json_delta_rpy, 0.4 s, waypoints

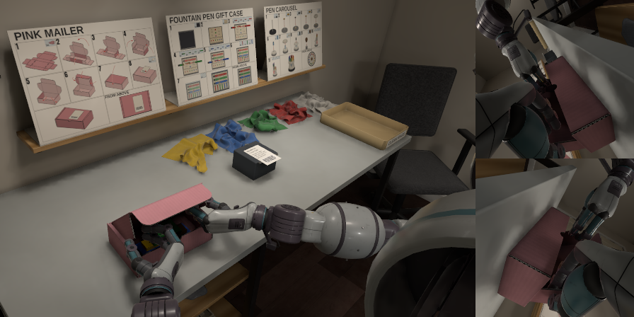R 711 -40 103, 99 -11 -6, 12 99 4, 2, tips 20 47 152, 29 65 154, 6 73 152. L 688 162 106, 100 1 -5, -1 100 -4, 26, tips 21 -33 153, 30 -79 154, 6 -80 154. Base. Camera 109 525 763, 55 -65 -52, -72 -69 10

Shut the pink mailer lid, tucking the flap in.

{"right": {"position": {"x": 0.1, "y": 0.3, "z": -1.3}, "rotation": {"roll": -0.2, "pitch": 0.1, "yaw": -0.1}, "grip": 0.00, "thumb": {"thumb_x": 4.1, "thumb_y": 11.4, "thumb_z": -3.8}, "index": {"index_x": 0.0, "index_y": -10.3, "index_z": -3.9}, "middle": {"middle_x": 0.0, "middle_y": 0.4, "middle_z": 0.4}}, "left": {"position": {"x": -75.1, "y": -2.2, "z": 23.9}, "rotation": {"roll": -8.3, "pitch": 6.2, "yaw": 3.8}, "grip": 0.35, "thumb": {"thumb_x": 0.5, "thumb_y": 6.3, "thumb_z": 0.2}, "index": {"index_x": 0.0, "index_y": -8.5, "index_z": -0.2}, "middle": {"middle_x": 0.0, "middle_y": -7.5, "middle_z": 0.2}}, "base": {"forward": -0.1, "left": 0.0, "turn_left": 0.0}}
